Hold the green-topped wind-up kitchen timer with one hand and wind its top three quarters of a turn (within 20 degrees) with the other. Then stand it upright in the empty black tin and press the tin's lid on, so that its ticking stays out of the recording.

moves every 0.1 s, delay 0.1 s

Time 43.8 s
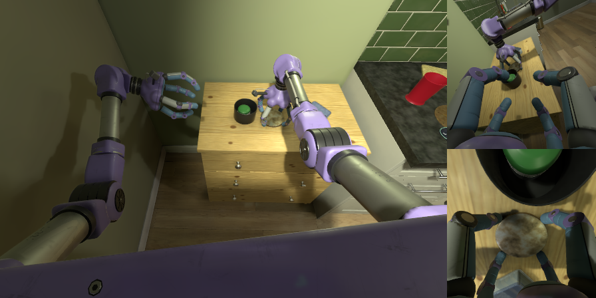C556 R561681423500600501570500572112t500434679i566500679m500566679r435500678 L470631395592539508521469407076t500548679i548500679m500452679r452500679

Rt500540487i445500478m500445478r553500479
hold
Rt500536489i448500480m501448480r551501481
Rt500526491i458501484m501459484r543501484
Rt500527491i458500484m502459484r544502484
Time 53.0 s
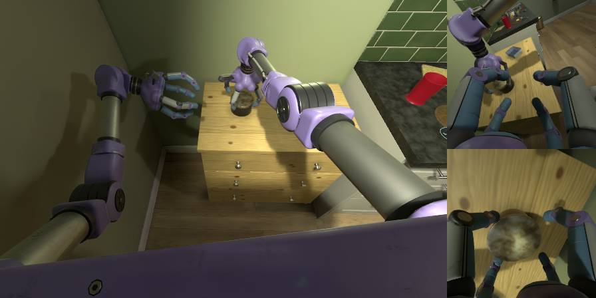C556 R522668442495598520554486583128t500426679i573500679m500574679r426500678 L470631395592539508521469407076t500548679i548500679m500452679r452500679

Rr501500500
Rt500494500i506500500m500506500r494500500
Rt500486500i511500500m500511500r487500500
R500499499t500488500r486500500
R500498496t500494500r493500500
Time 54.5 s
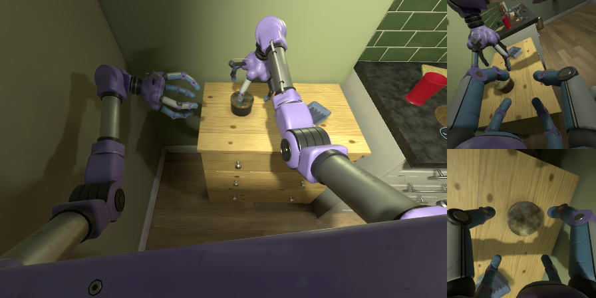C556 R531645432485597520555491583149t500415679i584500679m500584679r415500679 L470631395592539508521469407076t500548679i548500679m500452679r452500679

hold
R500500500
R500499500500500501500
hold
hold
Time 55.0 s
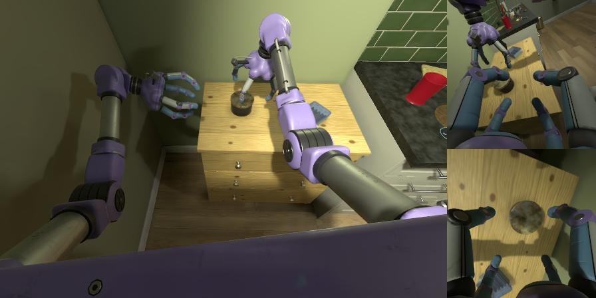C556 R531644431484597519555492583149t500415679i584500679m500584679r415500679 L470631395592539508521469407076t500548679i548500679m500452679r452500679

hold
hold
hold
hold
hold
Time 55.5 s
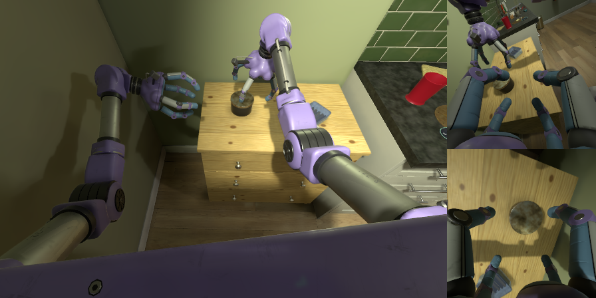C556 R531644431484597519555492583149t500415679i584500679m500584679r415500679 L470631395592539508521469407076t500548679i548500679m500452679r452500679

hold
hold
hold
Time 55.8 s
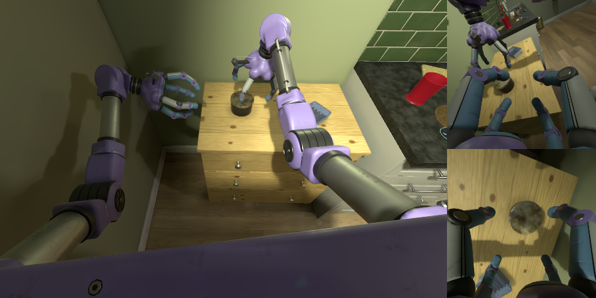C556 R531644431484597519555492583149t500415679i584500679m500584679r415500679 L470631395592539508521469407076t500548679i548500679m500452679r452500679

hold
hold
hold
hold
hold
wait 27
done
